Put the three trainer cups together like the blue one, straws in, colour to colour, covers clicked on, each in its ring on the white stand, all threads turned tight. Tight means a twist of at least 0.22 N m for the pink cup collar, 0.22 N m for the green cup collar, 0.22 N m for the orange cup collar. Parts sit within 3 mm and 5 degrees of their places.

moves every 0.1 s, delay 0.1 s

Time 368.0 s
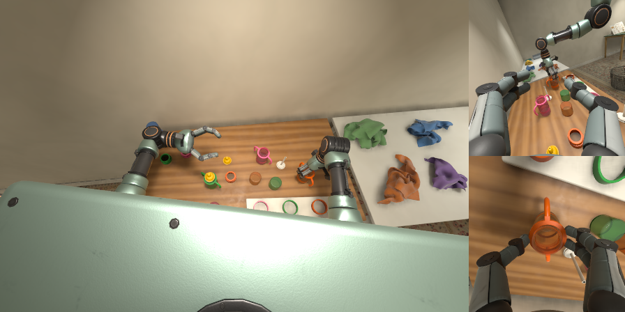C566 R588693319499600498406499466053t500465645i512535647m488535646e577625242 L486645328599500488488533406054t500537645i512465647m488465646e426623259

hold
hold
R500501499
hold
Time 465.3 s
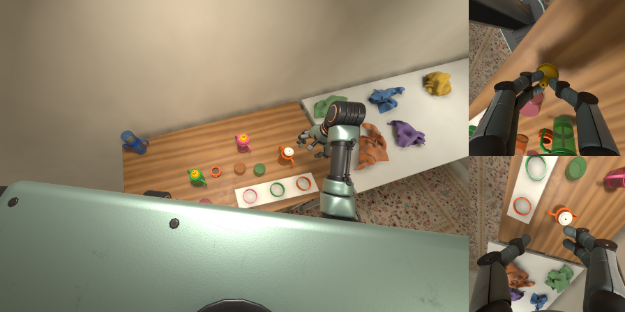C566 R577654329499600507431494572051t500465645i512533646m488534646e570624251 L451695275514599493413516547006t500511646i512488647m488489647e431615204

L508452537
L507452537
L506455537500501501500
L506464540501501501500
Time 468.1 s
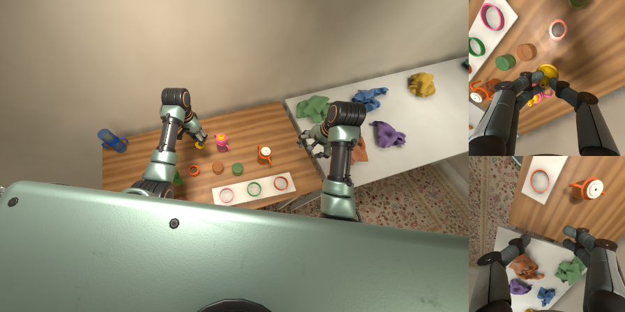C566 R577654328499600507431494572051t500465645i512533646m488534646e570624250 L464668346513599492415515550005t500511646i512488647m488489647e447622272

B506431502
B506431503
B506429503
B506432503
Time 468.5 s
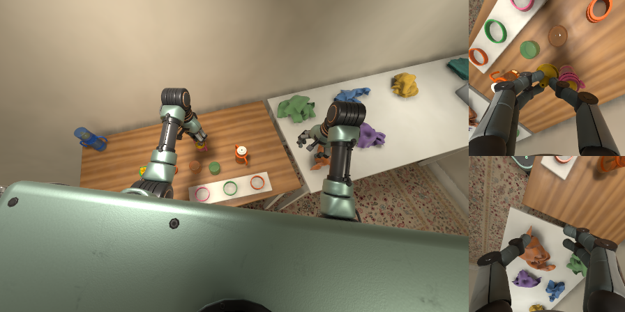C566 R577654328499600507431494572051t500465645i512533646m488534646e566624250 L464668346513599492414515550005t500511646i512488647m488489647e444622272

B505435503
B505440503
B504447502
B504453502
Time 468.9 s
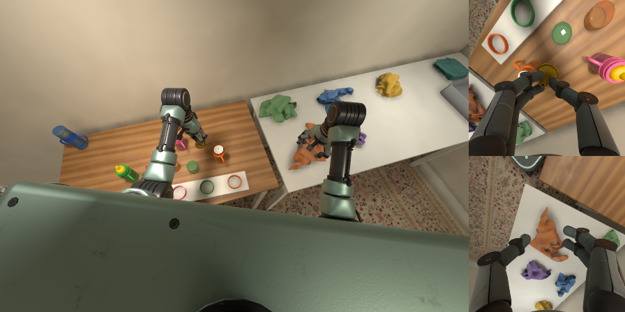C566 R576655329499600507431494572051t500465645i512533646m488534646e565624250 L463668346512599492414515550005t500511646i512488647m488489647e443622272

B503460502
B503469501
B502479500
B501488500
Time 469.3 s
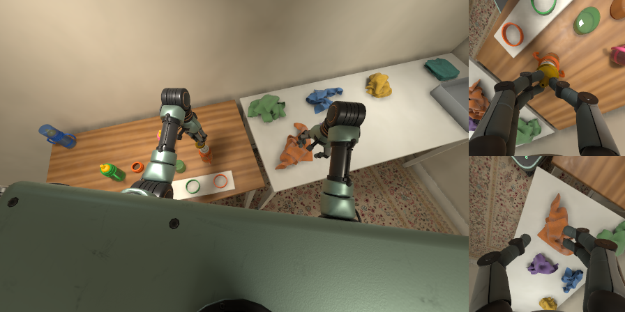C566 R576655328499600507431494572051t500465645i512533646m488534646e568624250 L463668346512599492414515550005t500511646i512488647m488489647e446622272

hold
hold
hold
hold
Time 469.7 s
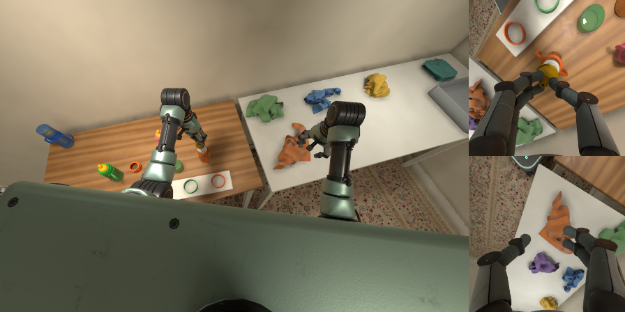C566 R577654328499600507431494572051t500465645i512533646m488534646e569624250 L464668346513599492414515550005t500511646i512488647m488489647e447622272

hold
hold
hold
hold
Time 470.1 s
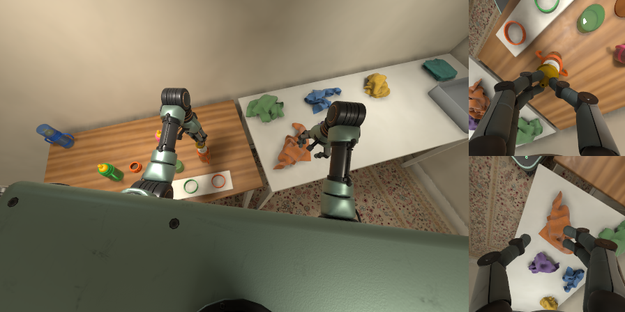C566 R577655328499600507431494572051t500465645i512533646m488534646e569624250 L464668346513599492414515550005t500511646i512488647m488489647e447622272

hold
L499503500
L500505501
L500507502
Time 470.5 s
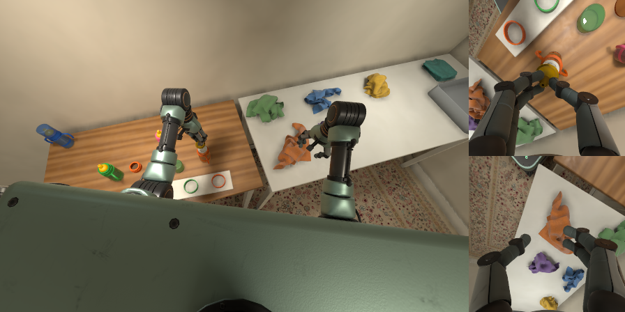C566 R577654328499600507431494572051t500465645i512533646m488534646e570624250 L464669346513599492415515550005t500511646i512488647m488489647e448622272

L500507501
hold
L499502500
hold
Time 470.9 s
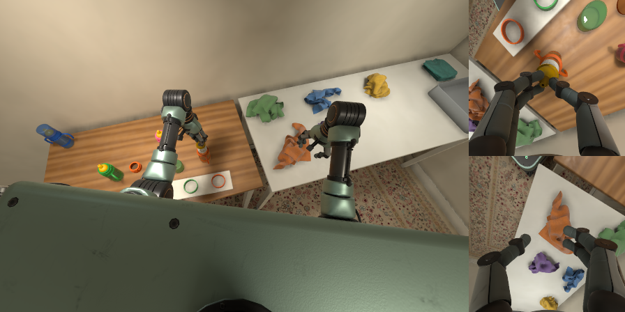C566 R577655328499600507431494572051t500465645i512533646m488534646e569624250 L464671347513599492415515550005t500511646i512488647m488489647e447622273

hold
L500500499
hold
L500500499
L500500499
hold
L500500499
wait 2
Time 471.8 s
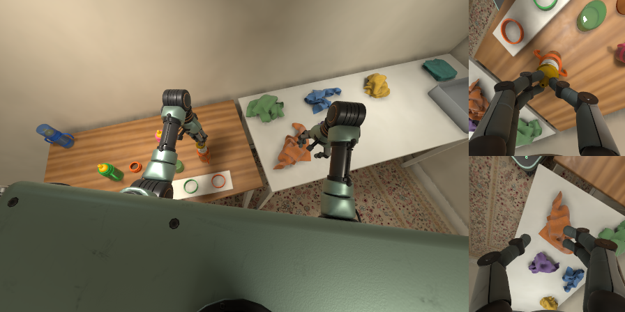C566 R577654328499600507431494572051t500465645i512533646m488534646e569624250 L464671347513599492414515550005t500511646i512488647m488489647e447622273

L500505499i500506497
L500511499501500499500
L499516498501500498500
L499519498501500498500m500502500
L499517498
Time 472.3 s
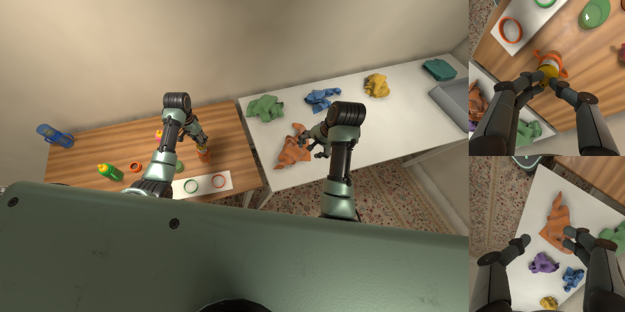C566 R577655328499600507431494572051t500465645i512533646m488534646e569624250 L464675347515599493415516550005t500511646i512488646m488489647e446622272

L500511499
L500507499m500504499
L500505499
Lt500492496i500507497m500505498
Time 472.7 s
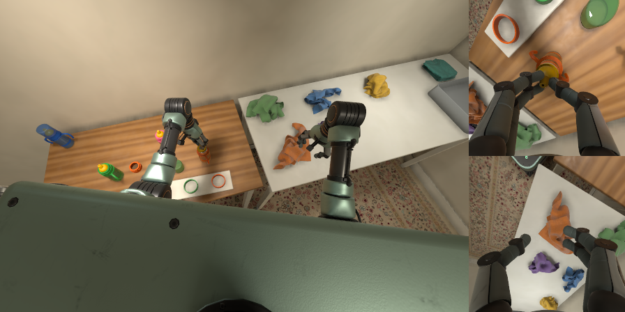C566 R577655328499600507431494572051t500465645i512533646m488534646e569624250 L464680347515599493415516550005t500511645i512488646m488489647e446622272

Lt500493497i500505499m500506497
hold
hold
hold
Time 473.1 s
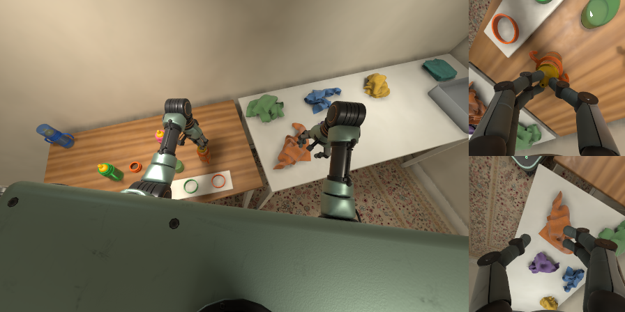C566 R577655329499600507431494572051t500465645i512533646m488534646e569624250 L464680347515599494415516550005t500511645i512488647m488489647e446622272

hold
L500501499t500492497i500506497
hold
Lt500490496i500508497m500506498
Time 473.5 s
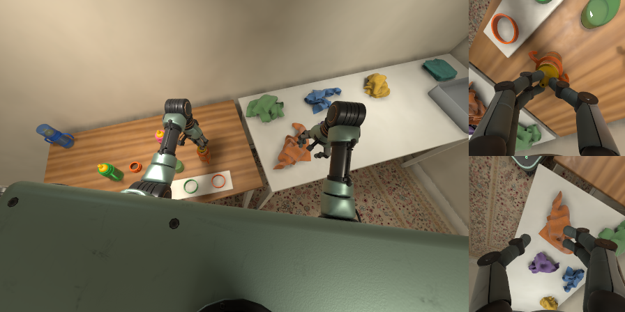C566 R577654328499600507431494572051t500465645i512533646m488534646e569624250 L464680347515599494415516550004t500510645i512488646m488490646e446622271

hold
Lt500489495i500509496m500507497
hold
L500500500
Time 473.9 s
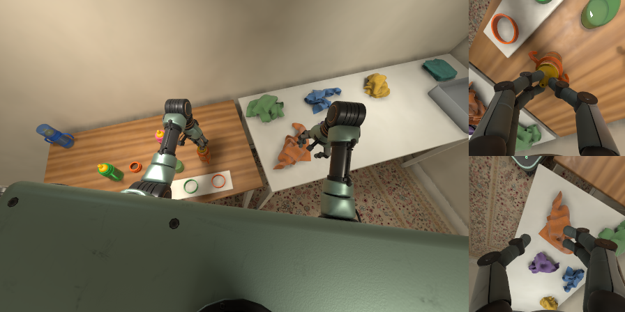C566 R577654328499600507431494572051t500465645i512533646m488534646e569624250 L464680347515599493415516550004t500510645i512488646m488490646e446622271

L500501501
L500503501
L500505500
L500507499
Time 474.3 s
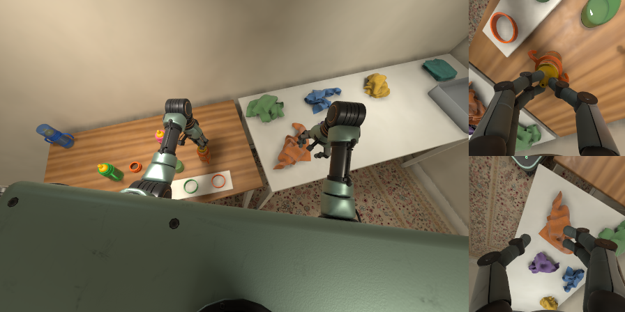C566 R577654328499600507431494572051t500465645i512533646m488534646e569624250 L464681348515599494415516550003t500510645i512488646m488491646e446622272

L500508498
L500511498t500491496i500507498
L500513498t500495498i500504499m500504499
L499515498
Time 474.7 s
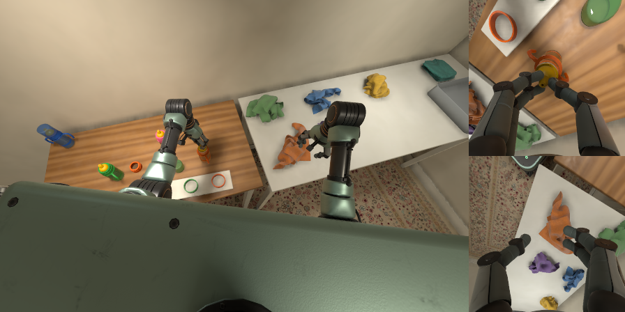C565 R577655329499600507431494572051t500465645i512533646m488534646e569624251 L464681349515599494415516550004t500510645i512487646m488490646e446622274

L499518498
L499520497
L499502501500500500500
hold
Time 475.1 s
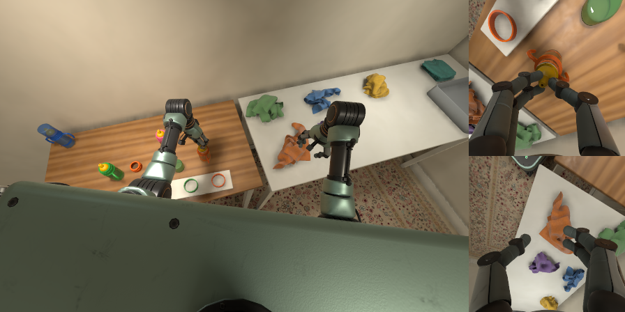C565 R577655329499600507431494572051t500465645i512533646m488534646e569624252 L464681350516599494415516550004t500510645i512487646m488490646e446622275

hold
hold
hold
hold
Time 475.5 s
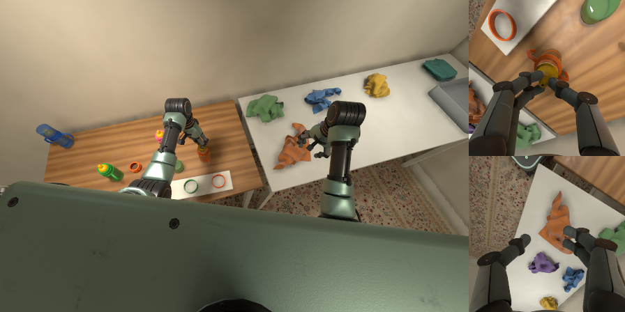C566 R577654329499600507431494572051t500465645i512533646m488534646e569624250 L464681349516599494415516550004t500510645i512487646m488490646e446622273

hold
L500501500
Lt500493497i500506498m500505498
hold
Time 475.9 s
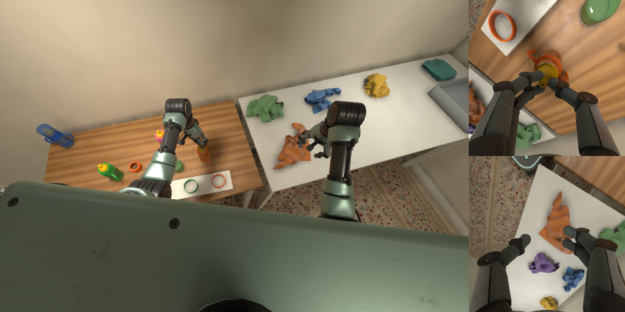C566 R577655329499600507431494572051t500465645i512533646m488534646e569624250 L464681349516599494415516550004t500510645i512487646m488491646e446622273

Lt500492497i500507498m500506498
hold
L500500499t500491496i500508498
Lt500490495i500509497m500507497
hold
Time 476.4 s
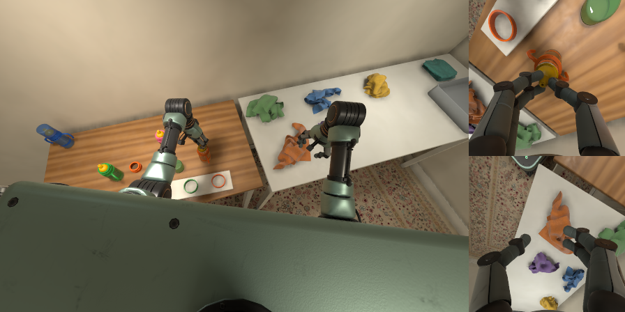C566 R577654329499600507431494572051t500465645i512533646m488534646e569624250 L464681349515599494415516550003t500510645i512487647m488491646e446622273

R500501499
L500501499t500494497i500505498m500504498
L500503499500501500500t500499500i500501500m500501500
Lt500501500i500499500m500498500
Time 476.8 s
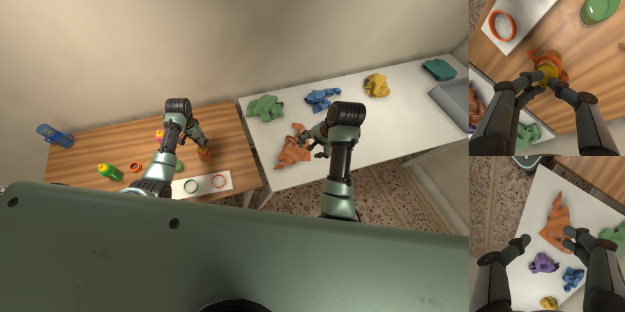C566 R577654328499600507431494572051t500465645i512533646m488534646e569624250 L464681349515599494415516551004t500510645i512487647m488491646e446622273

L499503499500500500500t500503500i500497500m500497500
L499502500500499500500t500504500i500496500m500496500
L499499500t500508500i500493500m500493500
L500494499t500515500i500484500m500482501
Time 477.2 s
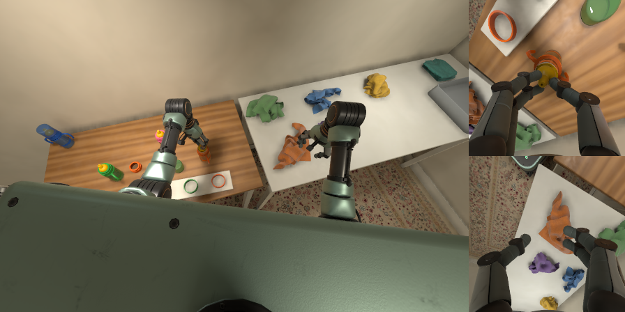C566 R577655329499600507431494572051t500465645i512533646m488534646e569624250 L464681349515599494415516550010t500513645i512484647m488488646e446622273

L500488499t500517500i500482499m500479500
L498484497i500489499m500486500
L492483495i500497500m500495500
L482486491501501501500t500506500i500498500m500496500
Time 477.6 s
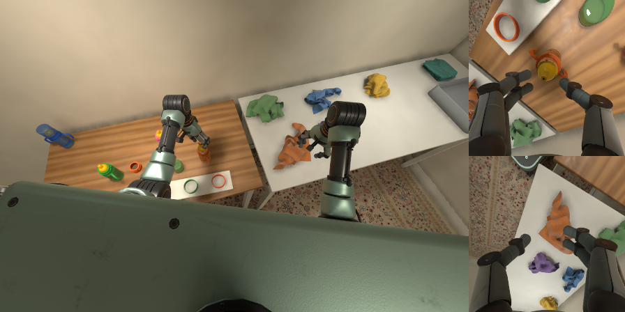C566 R577655328499600507431494572051t500465645i512533646m488534646e569624250 L462675348515599494415516550045t500531645i512468646m488469646e445622272

L470491486502503503500t500512500i500491500m500490500
L463499482502505504500i500491500
L458511480502506504500t500507500
L460523480502506504500
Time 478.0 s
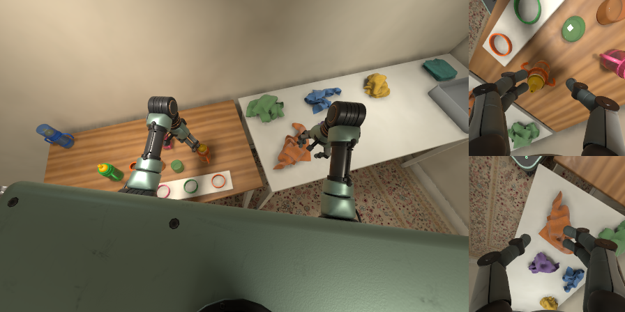C566 R577655328499600507431494572051t500465645i512533646m488534646e569624250 L450673342511599496417511555062t500541645i512461646m488461646e437623267

L465536482502507505500
L472543486502507505500
L478544488502506505500
L483538489502505505500
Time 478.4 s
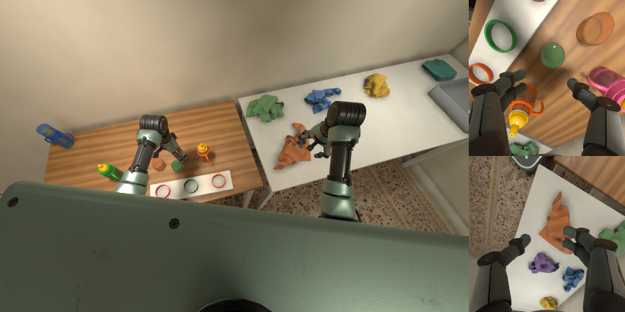C566 R577654329499600507431494572051t500465645i512533646m488534646e570624250 L436688336504600498422504563065t500542645i512459646m488460646e428624259

L489528491502504503500
L494516494501503502500
L497507497
hold
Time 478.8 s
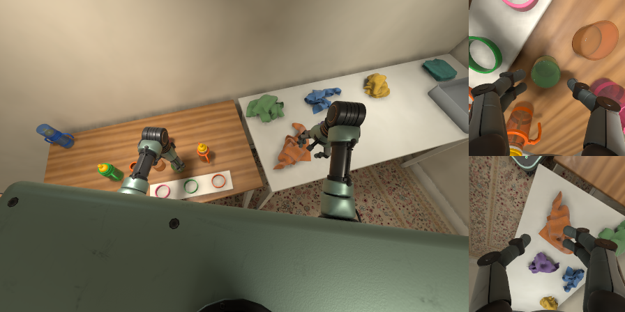C566 R577654329499600507431494572051t500465645i512533646m488534646e570624250 L432698333500600500426500567065t500542645i512459646m488460646e427624255

hold
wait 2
L500504499
L500508499
L501514499
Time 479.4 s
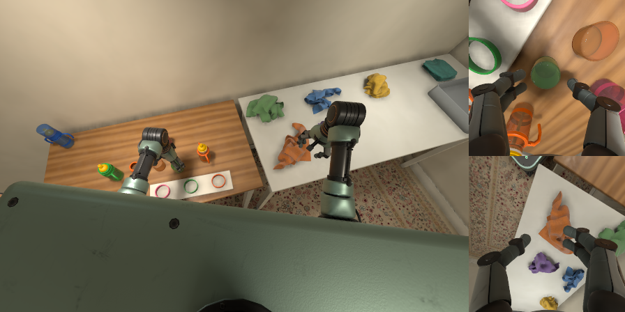C566 R577655329499600507431494572051t500465645i512533646m488534646e570624250 L431700333500600500426500567065t500542645i512459646m488460646e427624255

L500518499t500496500i500504500m500504500
L500517499501500500500t500488500i500512500m500511500
L500513499t500496500i500503500m500503500
Lt500498500i500502500m500502500
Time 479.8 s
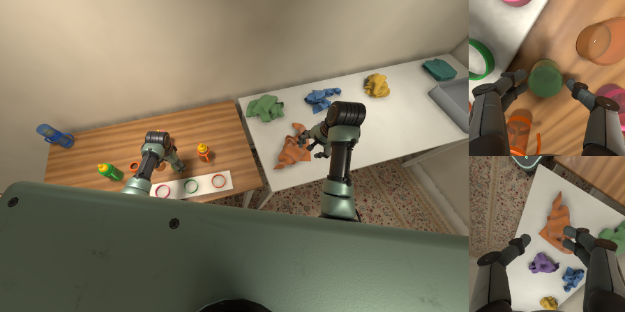C566 R577655329499600507431494572051t500465645i512533646m488534646e570624250 L431706333500600500426500567053t500535646i512465646m488465646e429624257

Lt500499500i500501500m500500501
Lt500493499i500506500m500505500
L501501499t500488498i500509499m500509499
Lt500486497i500511498m500511498
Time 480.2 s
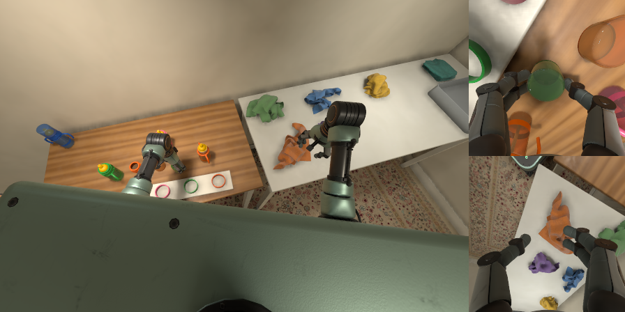C566 R577655329499600507431494572051t500465645i512533646m488534646e570624250 L432707333500600500426500567049t500533645i512467647m488467646e429624257

L500501499
L500500499t500486497i500511498m500511498
L500496499
L500490500
L499478502500499499500
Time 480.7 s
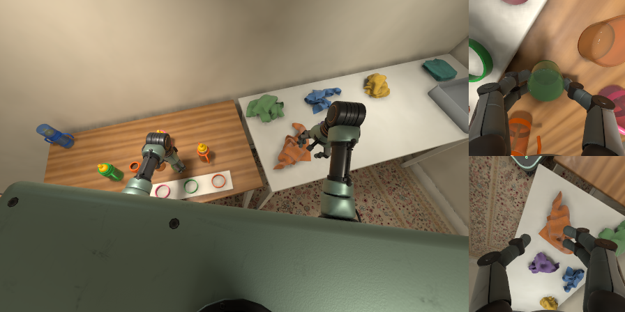C566 R577655329499600507431494572051t500465645i512533646m488534646e570624250 L432705333500600500426500567047t500532645i512468646m488468646e429624256

L499466503500497499500
L498453503499496499500
L499444502499496499500
L497444499499497500500
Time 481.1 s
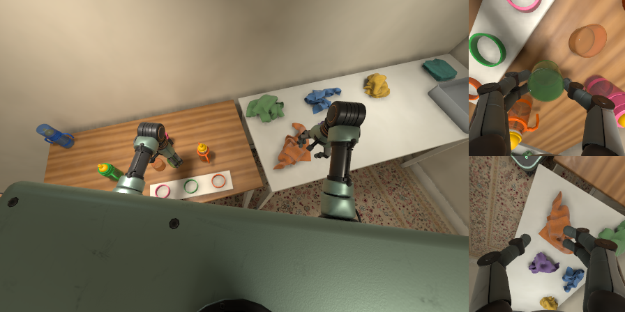C566 R577655329499600507431494572051t500465645i512533646m488534646e570624250 L431686334501600500423501564047t500532645i512468646m488468646e423623255

L493447496498498500500
L482461491
L470477489498499500500
L456492487498498500500
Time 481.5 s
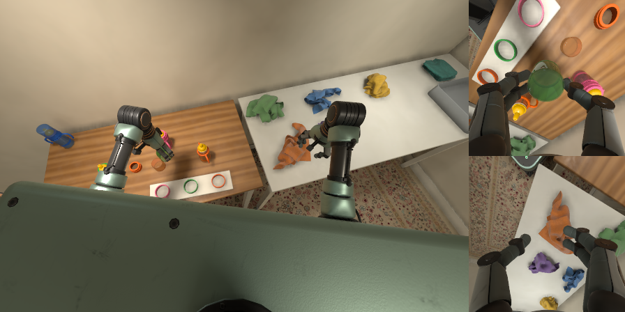C566 R577655329499600507431494572051t500465645i512533646m488534646e569624250 L426669332501600498422502562047t500532645i512468646m488468646e414620255

L445502487499498500500
L440503487500497500500
L438499489500496500500
L439495491500496500500
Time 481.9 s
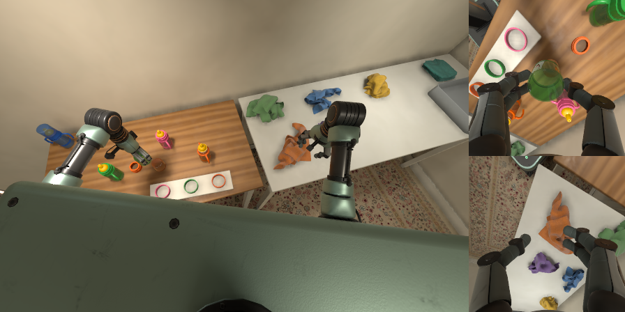C566 R577654329499600507431494572051t500465645i512533646m488534646e570624250 L403669327501600497419503559047t500532645i512468646m488468646e392606251

L438494493501495500500
L439496493501496500500
L439499493501496500500
L446502493502497501500
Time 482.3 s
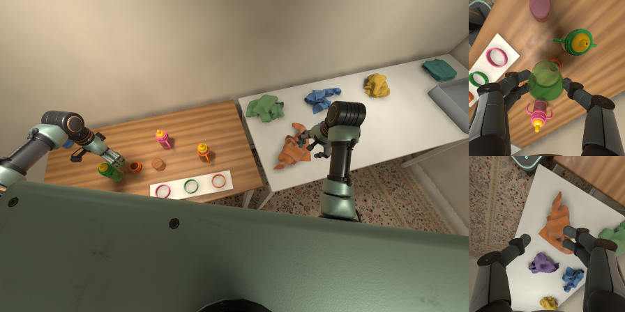C566 R577655329499600507431494572051t500465645i512533646m488534646e570624250 L373667323502600498415503553047t500532645i512468646m488468646e374582250

L453503493502497501500
L465503493501498501500
L479501496501499501500
L490501497
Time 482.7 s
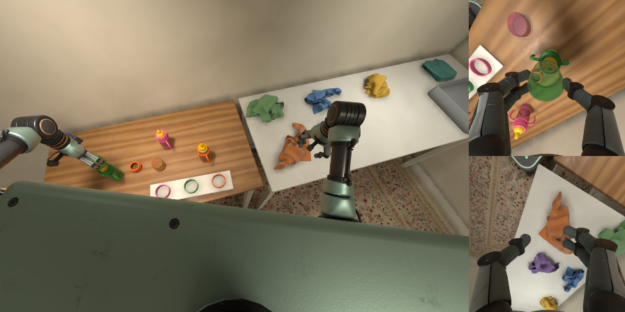C566 R577654329499600507431494572051t500465645i512533646m488534646e570624250 L357668321501600500414501550047t500532645i512468646m488468646e372577251

hold
hold
hold
L501500499
hold
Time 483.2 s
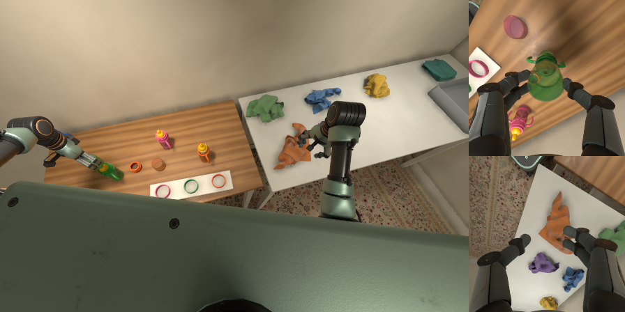C566 R577655329499600507431494572051t500465645i512533646m488534646e570624250 L356668321501600500414501550047t500532645i512468646m488468646e371577250

L502499499
hold
hold
hold
L501503499499500502500t500479494i500517496m500516496
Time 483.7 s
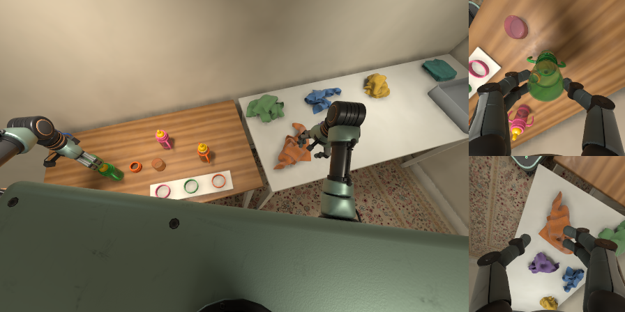C566 R577655329499600507431494572051t500465645i512533646m488534646e570624250 L356668321501600500414501550047t500532645i512468646m488468646e371576250

L502508500496500503500t500469488i500525493m500524493
L503514503491500506500t500464484i500530490m500529491
L505517507487500509500t500463484i500530490m500529491
L506516508487500509500i500531490m500530490
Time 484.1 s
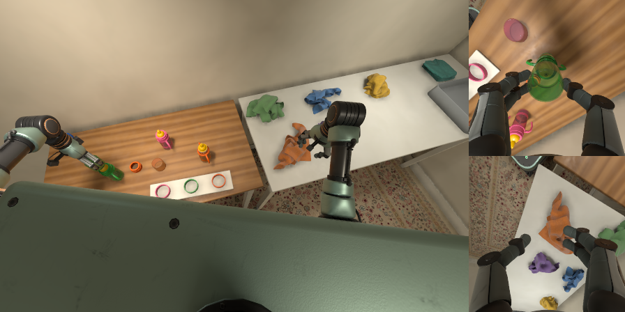C566 R577654329499600507431494572051t500465645i512533646m488534646e570624250 L357671322496600493414500550044t500530645i512468646m488469646e376586253

L506513506489500508500
L504509502493500505500
L502507499
L500504497
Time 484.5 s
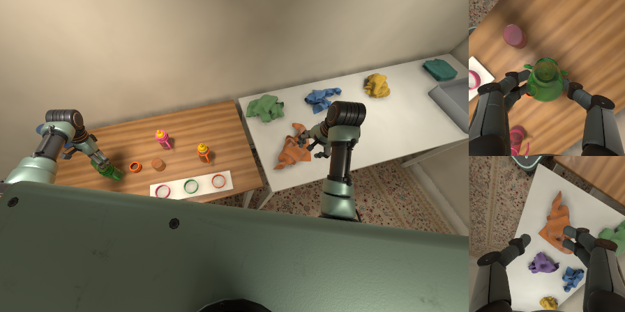C566 R577655328499600507431494572051t500465645i512533646m488534646e570624249 L358676324486597478414499550045t500530645i512468646m488468646e388599262

L499502497
L499501497
L499501497
L500501497501500500500
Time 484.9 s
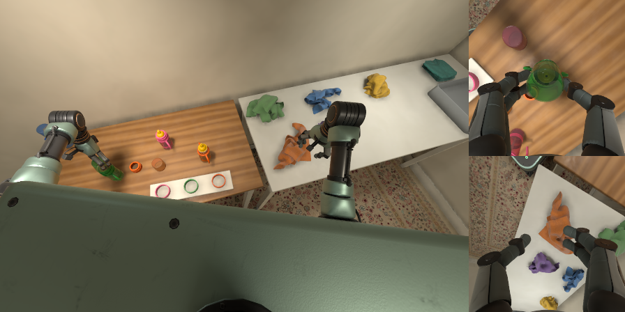C566 R577654329499600507431494572051t500465645i512533646m488534646e570624250 L358678323486596477414499550046t500531645i512468646m488468646e388600263

L500502497502500499500
L499502495504500498500
L498502494507500496500
L498502494509500495500
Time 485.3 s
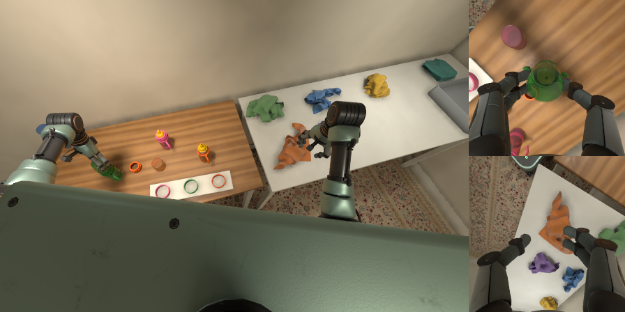C566 R577655328499600507431494572051t500465645i512533646m488534646e570624250 L357678322488598482414499550046t500531645i512467647m488468646e385597258

L498502495509500494500
L499502496509500494500
L499502496508500495500
L500502497507500496500
